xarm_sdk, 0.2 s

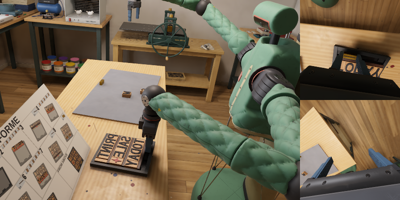R 857 -498 299, 0 0 -100, -22 -98 0, 110. L 544 508 35, 0 0 -100, 0 100 0, 39. Base. Camera 456 1272 652, 11 -87 -48, -98 -17 8
right.set_servo_cartesian([857.3, -498.2, 298.8, 179.9, 0.2, -12.8])
right.set_gripper_position(850)
left.set_servo_cartesian([543.8, 508.1, 34.5, 179.8, 0.1, -179.9])
left.set_gripper_position(300)
base.move(0.0, 0.0, 0.0)

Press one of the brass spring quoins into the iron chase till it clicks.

left.set_servo_cartesian([543.9, 508.1, 32.5, 179.9, 0.2, -179.9])
left.set_gripper_position(213)
